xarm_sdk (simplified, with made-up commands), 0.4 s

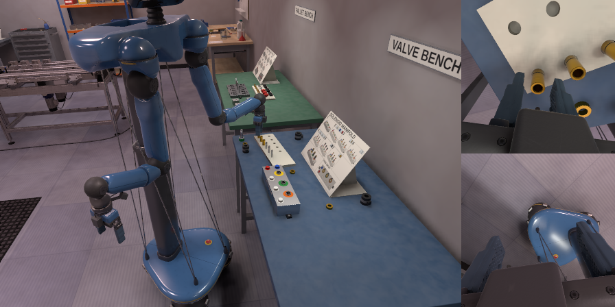R 43 -514 114, 0 0 -100, -99 12 0, 94. L 290 576 56, 0 0 -100, 0 -100 0, 36. Base. Camera 798 -1105 959, -33 79 -52, 93 37 -3
right.set_servo_cartesian([43.4, -513.5, 113.6, 179.8, 0.1, -96.8])
right.set_gripper_position(850)
left.set_servo_cartesian([290.1, 576.4, 55.9, -180.0, -0.1, 0.1])
left.set_gripper_position(322)
base.move(0.0, 0.0, 0.0)

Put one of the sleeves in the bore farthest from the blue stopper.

right.set_servo_cartesian([43.5, -513.5, 113.6, 179.8, 0.1, -96.8])
left.set_servo_cartesian([290.2, 576.5, 55.6, -180.0, 0.0, 0.0])
left.set_gripper_position(17)
